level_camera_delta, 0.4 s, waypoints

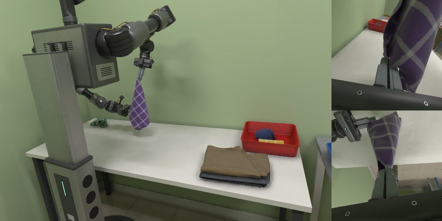R -184 227 1469, -29 90 -32, 92 16 -36, 2. L -240 473 1514, 91 15 -38, -39 1 -92, 2. Base. Camera 636, -2 30 95, 100 8 0

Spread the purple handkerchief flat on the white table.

R509497485517477503498 L466478507508502517498 B500500499
